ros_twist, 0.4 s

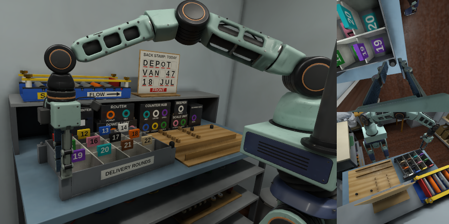R 360 561 876, 0 0 -100, -100 -7 0, 37. Base. Camera -208 680 1171, 76 -61 -23, -61 -79 9

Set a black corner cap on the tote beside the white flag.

twist: {linear: {x: 0.000, y: -0.004, z: 0.042}, angular: {x: 0.00, y: 0.00, z: 0.00}}
gripper: {position: 0.037}
cmd_vel: {linear: {x: 0.000, y: 0.000}, angular: {z: 0.000}}
